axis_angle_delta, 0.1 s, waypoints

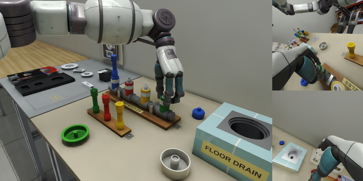R 696 0 355, 0 0 -100, 100 0 0, 119, tips 21 -14 152, 30 130 154, 6 130 155. L 734 372 95, 0 0 -100, 34 94 0, 24, tips 31 -35 153, 34 -83 155, 6 -77 154. Base. Camera 311 22 379, 57 69 -43, 77 -64 0

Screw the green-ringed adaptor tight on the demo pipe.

right position: -0.2 0.0 0.1; rotation: 0.92 -0.36 -0.14 0.1
left position: -0.4 0.0 0.1; rotation: 0.02 0.06 -1.00 11.7; gripper: 0.9; thumb: -1.7 -2.4 -0.8; index: -0.2 1.6 -0.4; middle: 0.2 0.6 -0.2
base: 0.0 -0.1 0.0
